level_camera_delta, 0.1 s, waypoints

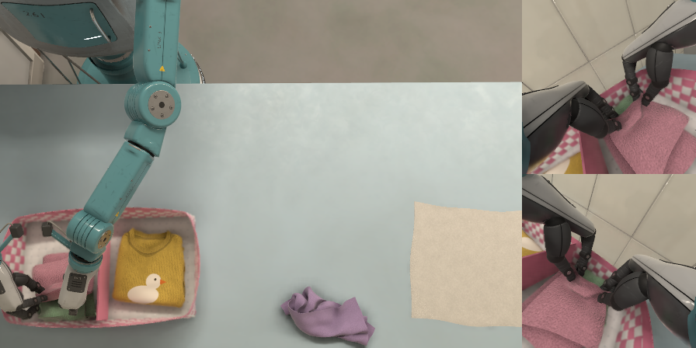R -491 1196 12, 30 95 -6, 18 -12 -98, 4, tips 16 36 125, 22 52 126, 5 58 123. L -418 1196 14, -30 95 -9, 11 12 99, 4, tips 17 -33 125, 21 -51 126, 5 -54 124. Base. Camera 2042, 0 97 23, 100 0 0

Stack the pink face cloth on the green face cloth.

R501502496498499500498t503531485i496475488m500496498 L501502497498499500496t502467486i497524488m500507497 B500500500
